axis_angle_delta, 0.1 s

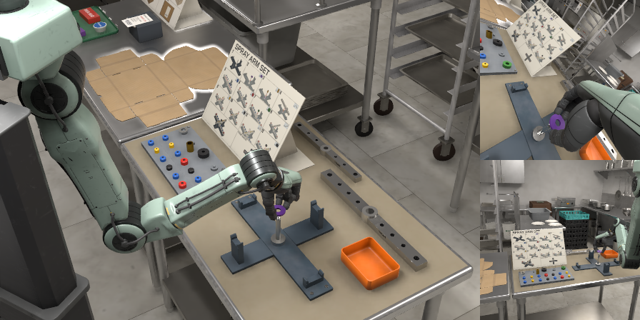R 443 -297 136, 1 -1 -100, 100 -1 1, 31, tips 20 31 148, 30 81 149, 8 81 150, -14 52 67. Base. Camera -636 -864 1265, 66 42 -62, 50 -86 -4

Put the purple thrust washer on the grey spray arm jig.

position: 0.1 0.1 -0.5; gripper: 1.6; thumb: 0.0 1.0 -0.2; index: -0.1 -0.3 -0.1; middle: 0.0 -0.7 -0.2; ring: 0.0 0.0 0.0
base: 0.0 0.0 0.0
